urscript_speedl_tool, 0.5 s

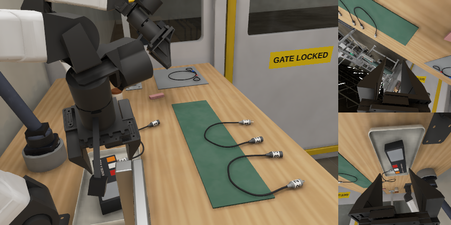R -130 300 396, -11 89 44, -95 3 -30, 70. L -23 250 853, 69 71 -16, -17 37 91, 42. Camera 1255, -3 45 89, 100 6 0

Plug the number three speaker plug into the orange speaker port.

speedl(in_tool([-0.011, 0.016, -0.055, -0.07, 0.01, 0.02]), a=5) # right
rq_move(17) # right
speedl(in_tool([0.000, 0.000, 0.000, 0.00, 0.00, 0.00]), a=5) # left
rq_move(111) # left
